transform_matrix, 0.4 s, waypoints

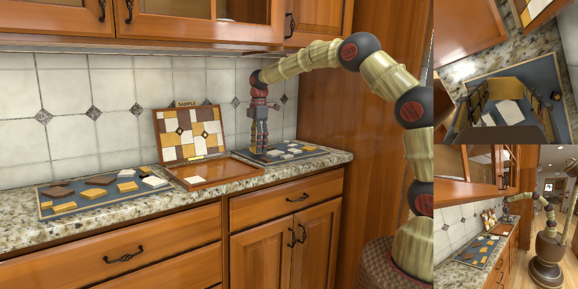R 660 -179 56, 2 0 -100, 79 -61 1, 82. Base. Camera 39 847 351, 62 -75 -23, -77 -63 -2
matrix: 0.614 0.789 0.016 0.660 0.789 -0.614 -0.002 -0.179 0.008 0.014 -1.000 0.056; gripper: 0.082
base: 0.000 0.000 0.000

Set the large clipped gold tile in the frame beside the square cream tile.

matrix: 0.858 0.513 0.005 0.618 0.513 -0.858 0.000 -0.075 0.004 0.003 -1.000 0.057; gripper: 0.078
